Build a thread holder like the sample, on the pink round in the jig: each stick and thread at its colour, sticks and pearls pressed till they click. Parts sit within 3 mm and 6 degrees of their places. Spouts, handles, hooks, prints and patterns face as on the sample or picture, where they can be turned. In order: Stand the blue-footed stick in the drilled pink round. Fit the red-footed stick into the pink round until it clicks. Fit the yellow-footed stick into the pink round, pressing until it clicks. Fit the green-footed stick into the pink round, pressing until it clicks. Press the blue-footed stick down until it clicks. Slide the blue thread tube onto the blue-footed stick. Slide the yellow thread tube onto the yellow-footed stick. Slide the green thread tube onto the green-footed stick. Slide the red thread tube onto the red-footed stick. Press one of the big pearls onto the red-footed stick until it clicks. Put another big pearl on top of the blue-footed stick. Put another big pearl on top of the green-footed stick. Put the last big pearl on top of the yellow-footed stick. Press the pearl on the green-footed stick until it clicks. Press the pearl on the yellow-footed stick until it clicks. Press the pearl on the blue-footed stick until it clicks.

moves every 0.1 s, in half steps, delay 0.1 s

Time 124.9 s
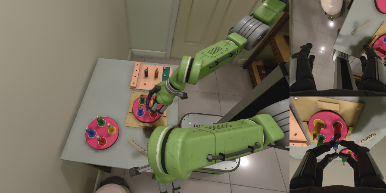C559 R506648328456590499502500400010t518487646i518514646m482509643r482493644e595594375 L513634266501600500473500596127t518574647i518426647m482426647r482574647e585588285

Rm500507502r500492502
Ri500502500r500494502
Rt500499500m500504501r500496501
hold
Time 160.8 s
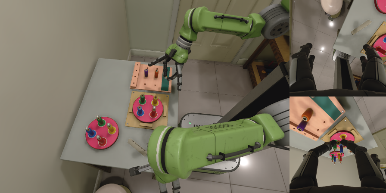C559 R523640362460586468562500422010t519490647i518516651m482596634r482413641e623592389 L513634266501600500473500596127t518574647i518426647m482426647r482574647e585588285

R516506523490534517500t500501499r500498498
R515510521491534519500r500498498
R516514518493532517500r500498499
R514518517493532517500t499502499
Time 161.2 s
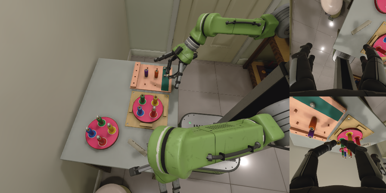C559 R525641367443578475541500409010t519491646i518516651m482596634r482416643e636592390 L513634266501600500473500596127t518574647i518426647m482426647r482574647e585588285

R512520514494534519500t499503498r500498499
R511524512496534518500r500498499
R509524509497534520500i500498500r500498499
R509526506498532518500
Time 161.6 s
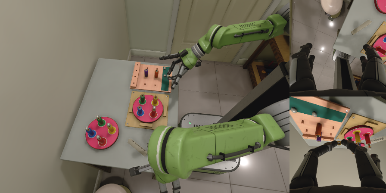C559 R527646371429569488517500401008t518493645i518517651m482596634r482414642e645591395 L513634266501600500473500596127t518574647i518426647m482426647r482574647e585588285

R507528503498532518500
R506528501501532519500t501499501r500498499
R504528499501532519500t501499502
R503526500501532519500t501498502i500498500r500498498
